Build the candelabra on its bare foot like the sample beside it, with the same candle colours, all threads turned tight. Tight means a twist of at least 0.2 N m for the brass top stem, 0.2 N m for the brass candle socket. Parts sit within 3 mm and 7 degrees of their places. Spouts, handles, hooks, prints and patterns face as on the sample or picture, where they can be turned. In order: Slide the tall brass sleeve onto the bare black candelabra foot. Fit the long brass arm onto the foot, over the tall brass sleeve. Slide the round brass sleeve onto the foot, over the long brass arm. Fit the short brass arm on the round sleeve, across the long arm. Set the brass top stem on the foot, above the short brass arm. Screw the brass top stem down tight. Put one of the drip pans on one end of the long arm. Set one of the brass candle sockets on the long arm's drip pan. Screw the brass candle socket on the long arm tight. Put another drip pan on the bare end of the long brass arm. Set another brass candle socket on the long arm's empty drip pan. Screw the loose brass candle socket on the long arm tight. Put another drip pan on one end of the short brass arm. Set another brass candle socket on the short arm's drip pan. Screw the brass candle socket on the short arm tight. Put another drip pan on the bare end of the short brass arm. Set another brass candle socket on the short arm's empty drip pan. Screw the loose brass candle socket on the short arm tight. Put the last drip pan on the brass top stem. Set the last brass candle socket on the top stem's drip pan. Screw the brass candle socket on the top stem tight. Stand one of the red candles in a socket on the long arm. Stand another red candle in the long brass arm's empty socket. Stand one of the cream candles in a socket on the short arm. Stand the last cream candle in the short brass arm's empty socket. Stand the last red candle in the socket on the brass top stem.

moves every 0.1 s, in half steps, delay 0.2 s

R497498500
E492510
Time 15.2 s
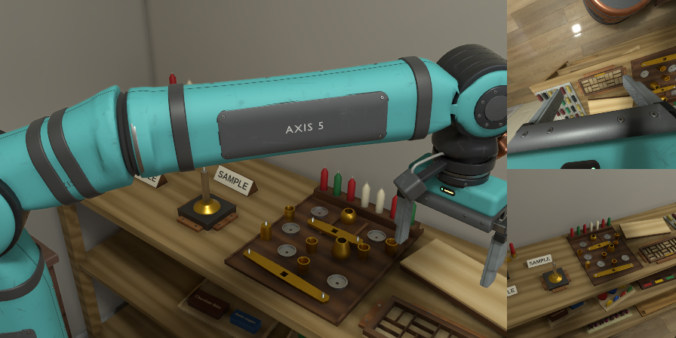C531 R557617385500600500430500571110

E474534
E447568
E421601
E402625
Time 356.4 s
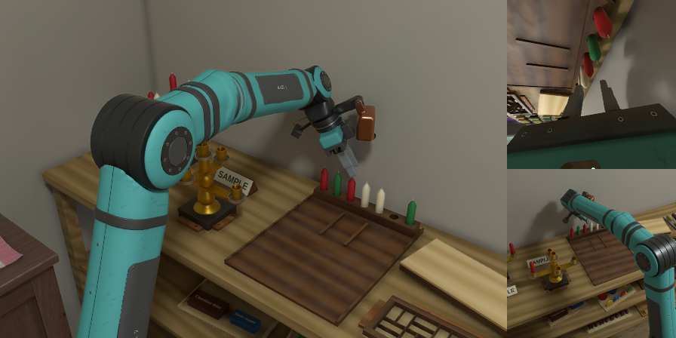C531 R556669527549587490521500598032

R500544498
R500534498
R500518498
hold
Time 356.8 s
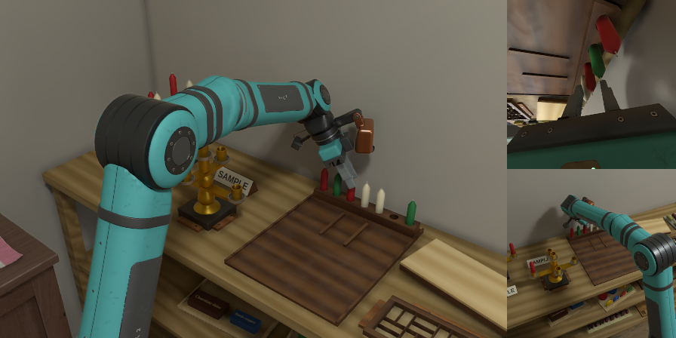C531 R556678527549587490521500598032

hold
hold
R500498498500498500469
hold
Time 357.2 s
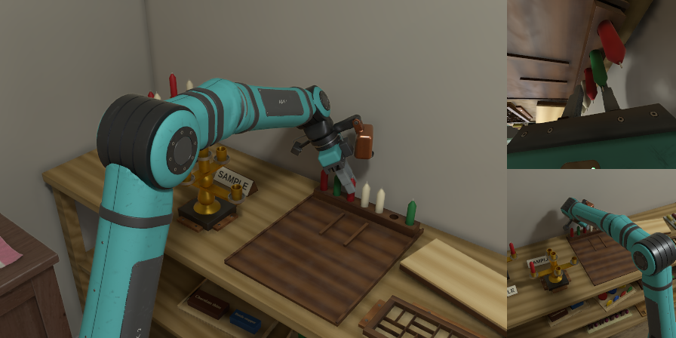C531 R556680527549587490521500598032

hold
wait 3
R500474498
R500448498
R495412497
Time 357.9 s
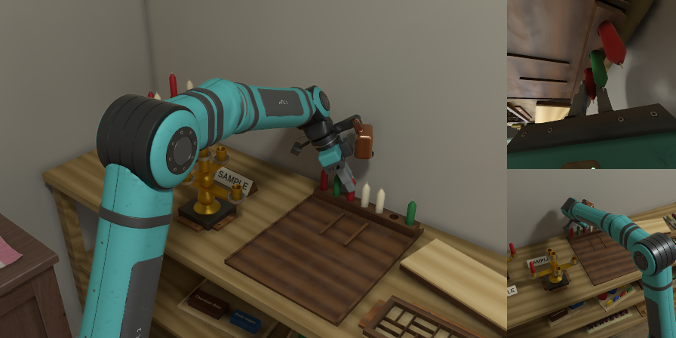C531 R556680527549587490520500598017

R486394493
R456402484
R422424477
R394450470500502500500
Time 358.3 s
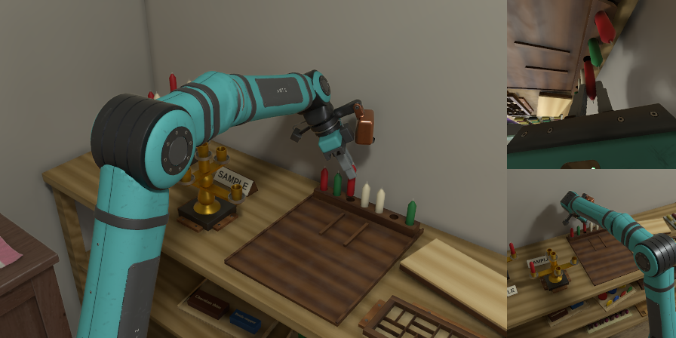C531 R555668527549587490520500598017

R381462467
R379468466
R378470464
R378470464
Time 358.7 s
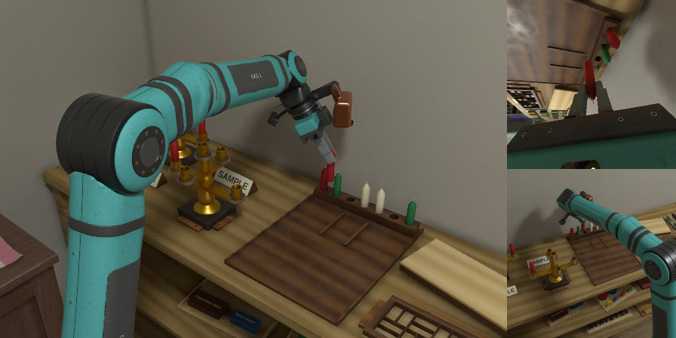C531 R536657522549586490521500598017

R378470464
R380470464
R380468464500502500500
R380470466
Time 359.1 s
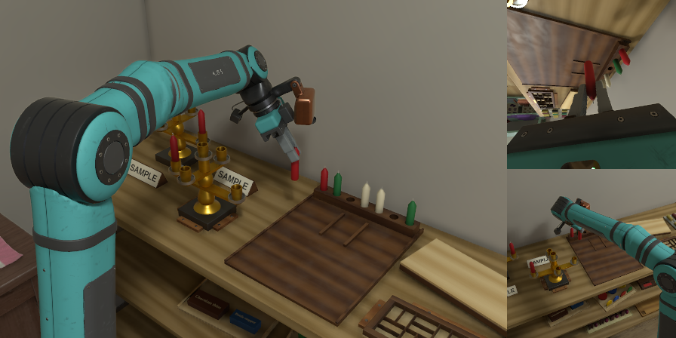C531 R517653517549586490521500598017

R385470467
R404476472
R428482479
R460492486
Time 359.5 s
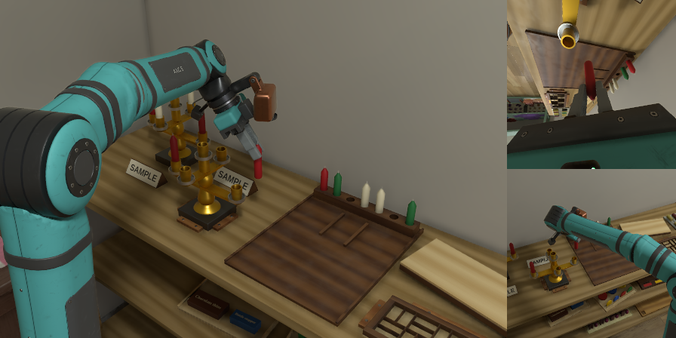C531 R496648511550586489521500598017

R482500494
hold
R500500498
hold
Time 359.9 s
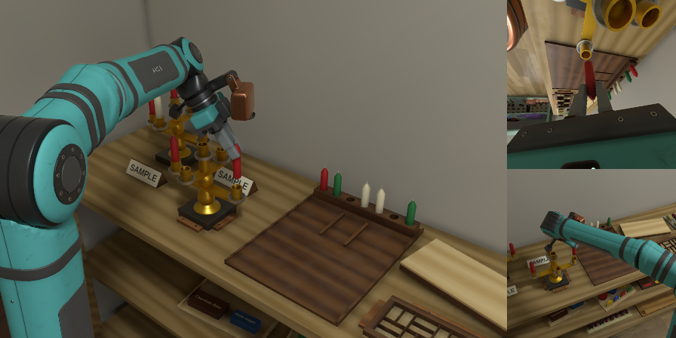C531 R487646509549586489522500598017

hold
R499512496
R497526495
R497532495
R497528497
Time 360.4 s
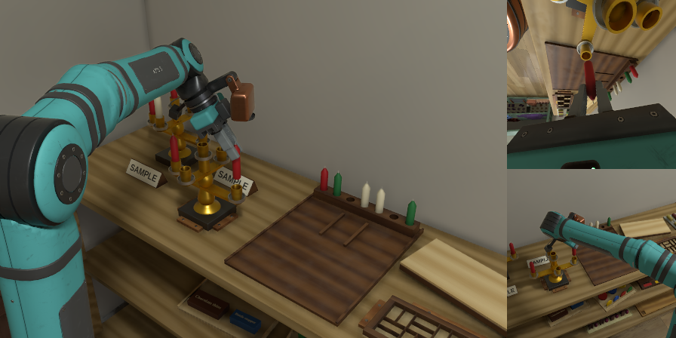C531 R487647508549586489522500598017

R499522496
R499518496
R502518498
R502518498
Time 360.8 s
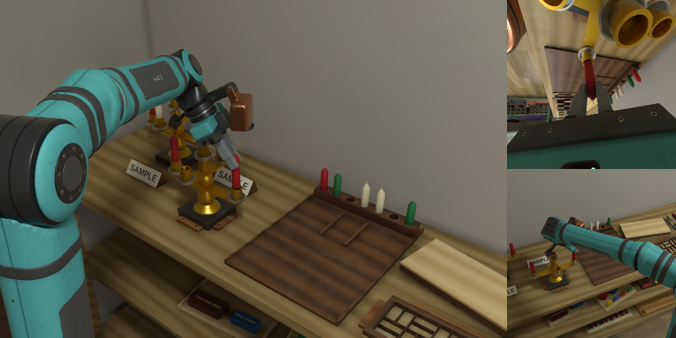C531 R486652508549586489521500598017

R502522498
R500522498
R499518496
hold
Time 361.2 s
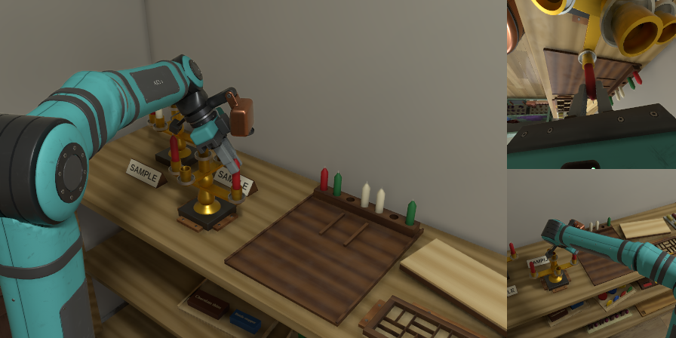C531 R486655508549586489522500598017

R502500498
R502496498
R502494498
hold
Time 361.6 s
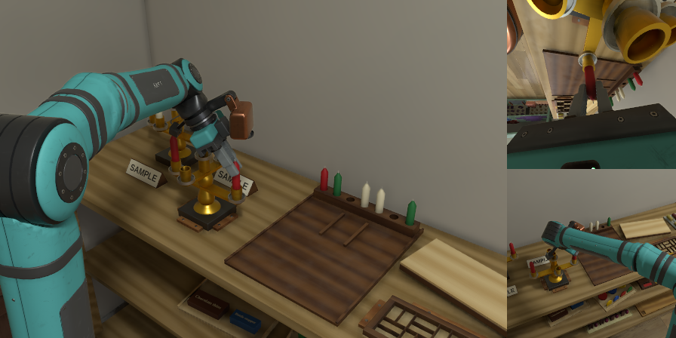C531 R486656508550586489522500598017

hold
R499494496500500500514
hold
hold
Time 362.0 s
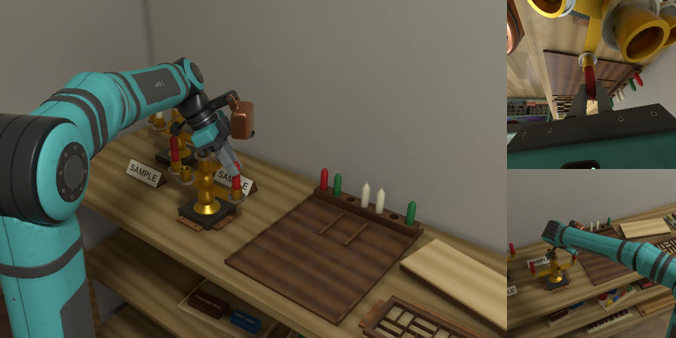C531 R487656508549587489522500598017

hold
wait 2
R500484498
R502460498
R518442500
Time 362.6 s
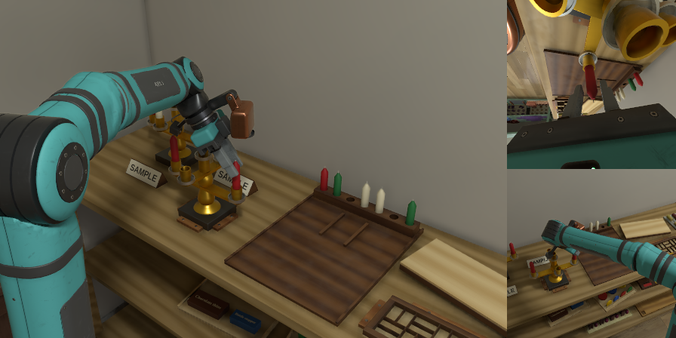C531 R486656508549587489522500598031

R549440501
R585462504
R614496506
R626524507
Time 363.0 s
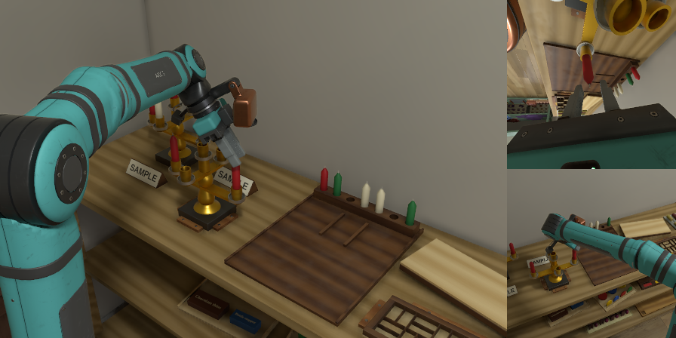C531 R491647509549587489522500598031

R633536508
R632536506502498500500
R632538506
R632538506
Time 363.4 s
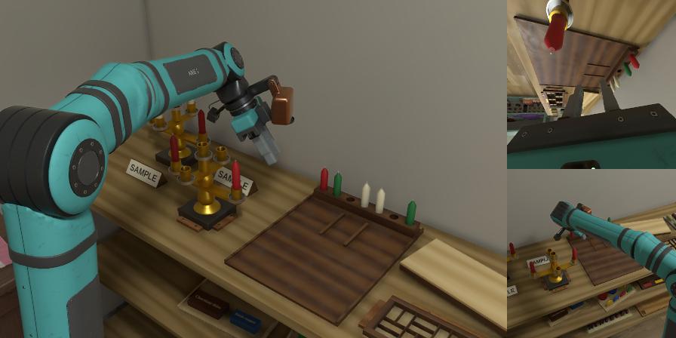C531 R510650510548587489522501598031

R633538508
R633538509
R632538507500498498500
R632538507
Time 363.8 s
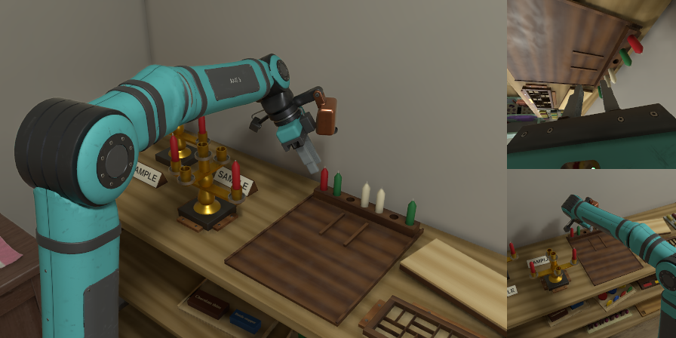C531 R537658512548587490521500598031

R632538507
R618532508
R595526507
R562516504
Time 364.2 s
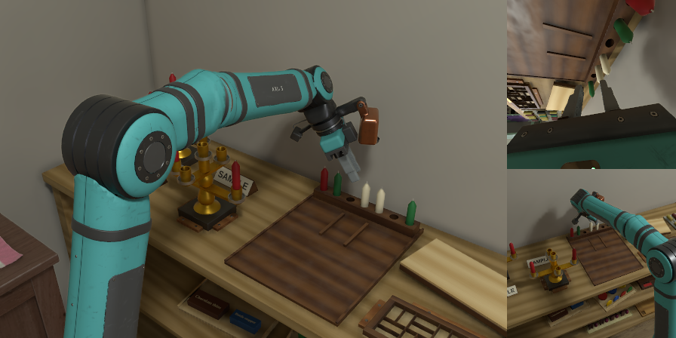C531 R557664513548587490520501598031

R533506499
hold
hold
hold
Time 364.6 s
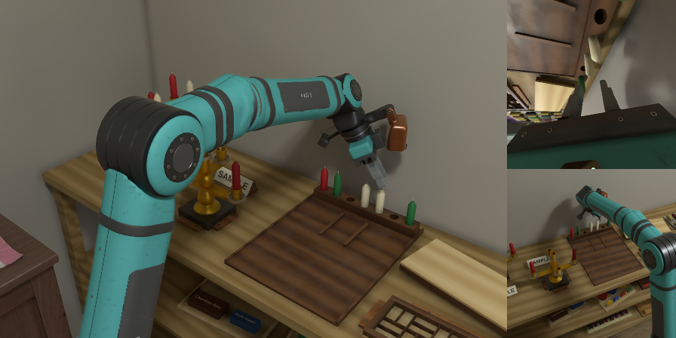C531 R571668514548587490520500598031

hold
hold
R498514500
R500530500
R500548500
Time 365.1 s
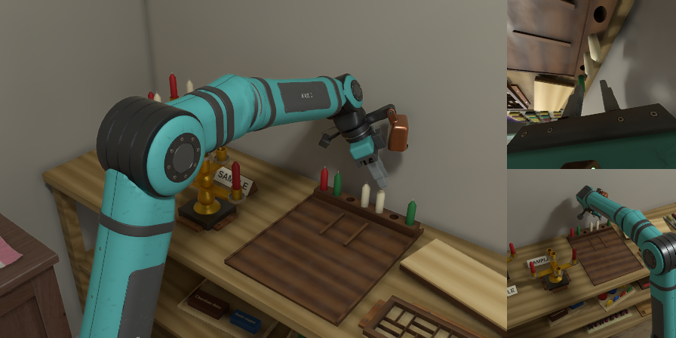C531 R571668514549587490520500598031

R500552498
R500544498
R498534498
R500518498
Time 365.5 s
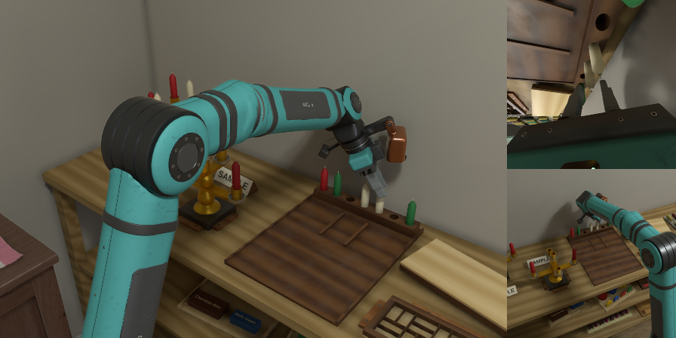C531 R571677515549587490520500598031

hold
R500498498
hold
hold
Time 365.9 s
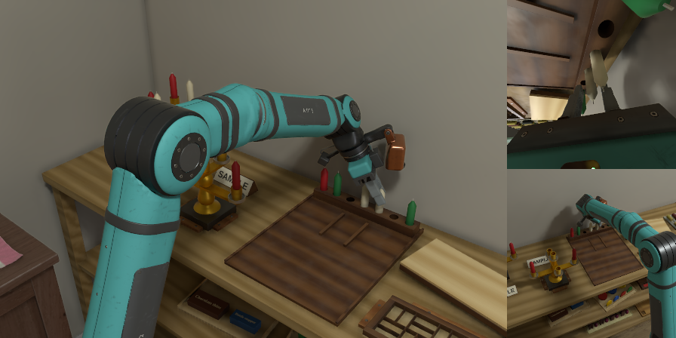C531 R571680515549587490520500598031

R500496498500500500469
hold
hold
hold
hold
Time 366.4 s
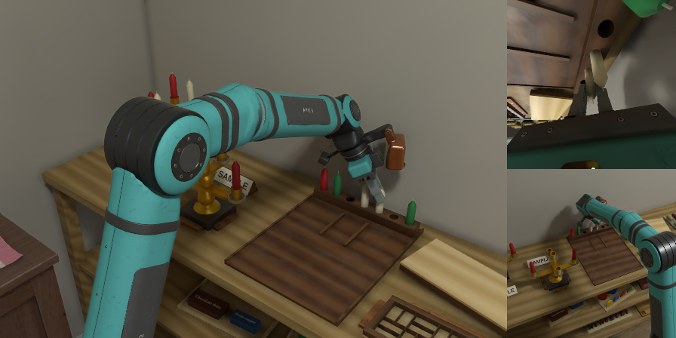C531 R571680515549587490520500598018

hold
R498476498
R498448498
R491412498
R481390498
R461386498
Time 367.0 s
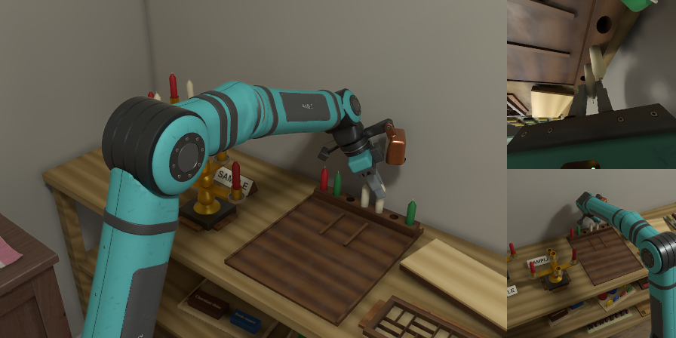C531 R571675515549587490520500598018

R440392498
R414414497
R393438497
R379454498
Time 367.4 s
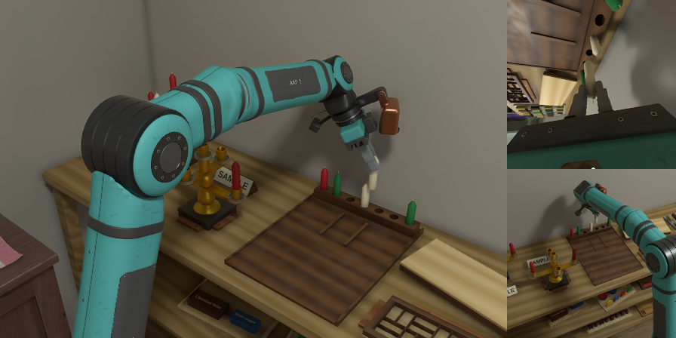C531 R561654514549587490520500598018

R375460497
R375460497
R375460497
R375460497500502502500
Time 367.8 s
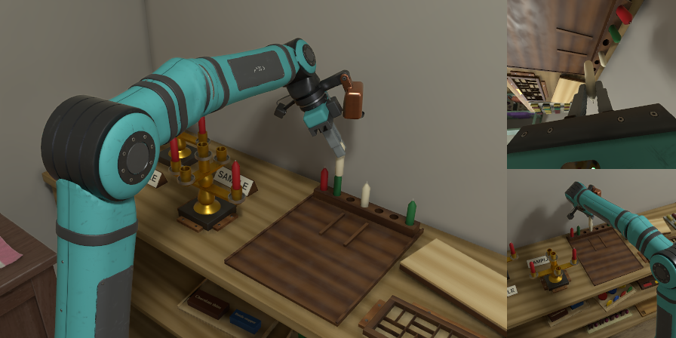C531 R540647514549586490520500598018

R375462497
R376460495
R377460497
R374460496
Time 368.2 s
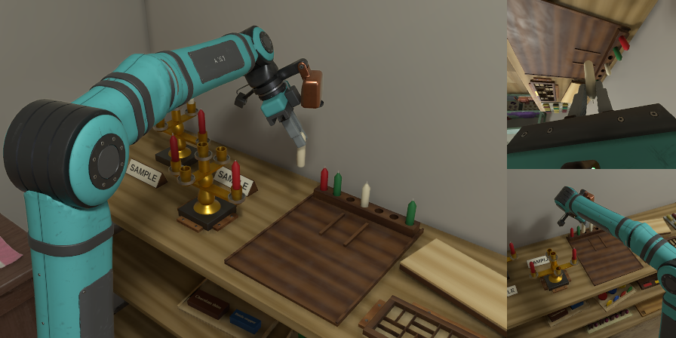C531 R520641514549587490521500598018

R375462498
R374464496
R374470496
R372486496500502500500
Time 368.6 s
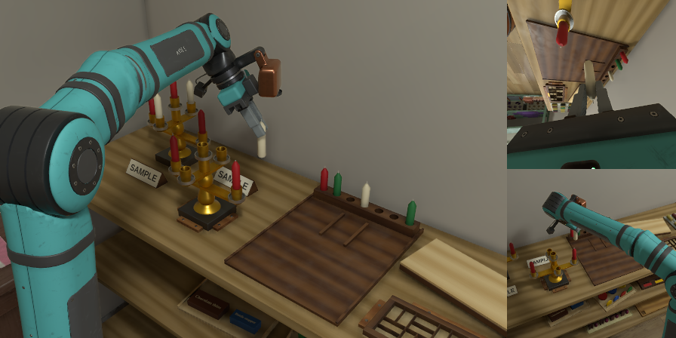C531 R498634514549587490521500598018

R371502497
R372514496
R377516498
R397514498
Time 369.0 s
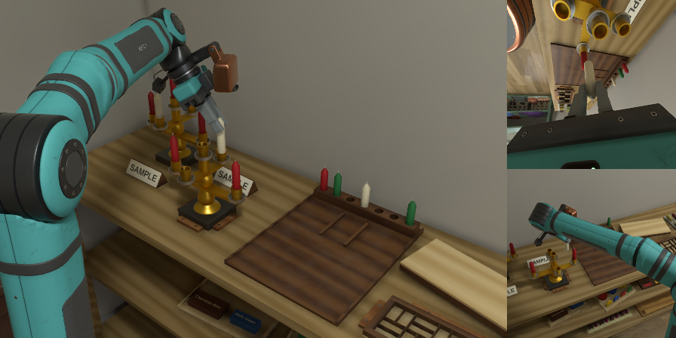C531 R476633513550586489521500598018

R424512498
R456510497
R481508498
hold
